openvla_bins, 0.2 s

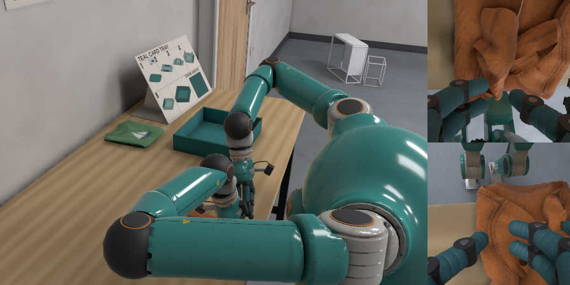R 93 184 1075, 13 97 20, -33 23 -91, 20, tips 0 -19 146, 12 18 147, -12 18 146. L 63 236 988, 25 76 61, 24 -65 72, 19, tips 0 19 146, 12 -18 147, -12 -18 147. Base. Camera 1548, 3 -87 -48

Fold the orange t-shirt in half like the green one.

108 119 132 133 127 126 49 128 126 128 128 130 128 128 130 128 107 121 124 123 130 129 54 128 129 128 128 126 128 128 126 128 128 128 128
